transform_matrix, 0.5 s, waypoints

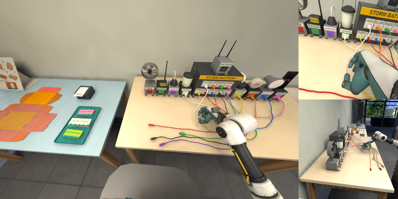R 443 -265 62, 11 45 -88, 97 -23 0, 9, tips 18 30 106, 18 64 107, 6 44 74, -10 40 66, -21 39 60. Base. Camera 93 1 583, 67 6 -74, 8 -100 -1
matrix: 0.202 0.973 0.110 0.443 0.860 -0.230 0.455 -0.265 0.468 0.003 -0.884 0.062; gripper: 0.009; thumb: 0.018 0.030 0.106; index: 0.018 0.064 0.107; middle: 0.006 0.044 0.074; ring: -0.010 0.040 0.066; little: -0.021 0.039 0.060
base: 0.000 0.000 0.000

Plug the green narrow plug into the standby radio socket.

matrix: 0.087 0.995 0.049 0.416 0.878 -0.100 0.468 -0.250 0.470 0.002 -0.883 0.047; index: 0.018 0.063 0.107
